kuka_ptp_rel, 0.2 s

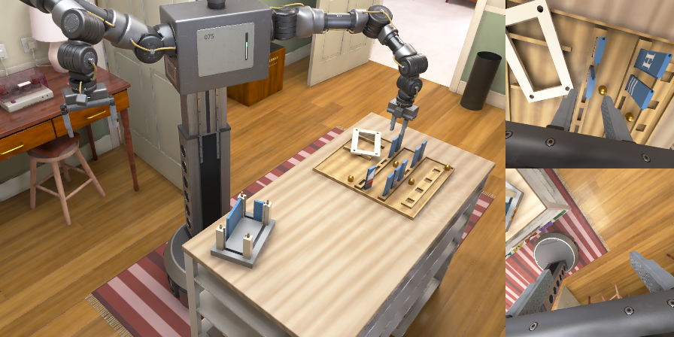R joints -2 127 3 123 -68 31 130, 344 -506 445, 0 0 -100, 0 -100 0, 110. L joints 93 80 -120 81 -63 4 25, 373 665 153, 0 0 -100, 92 39 0, 35. Torso joints 912. Base. Camera 1506 -607 1141, -70 37 -61, 45 89 3

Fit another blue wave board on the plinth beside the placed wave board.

R: PTP_REL {A1 0.11, A2 -0.10, A3 -0.17, A4 -0.07, A5 -0.05, A6 -0.03, A7 -0.19}
L: PTP_REL {A1 -4.19, A2 -1.67, A3 -0.62, A4 -1.65, A5 4.70, A6 0.69, A7 0.66}
